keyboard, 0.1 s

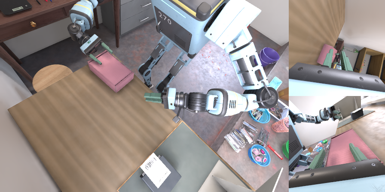R -126 602 523, 80 16 -58, -60 23 -76, 77. L 96 546 268, -92 34 19, -33 -94 6, 24. Base. Camera 1448, 13 89 44, 99 -15 0

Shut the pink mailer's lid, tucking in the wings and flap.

R> a2 f1 s2 k1 j1 x6 L> d7 r1 s18 k1 q5 l2 z3
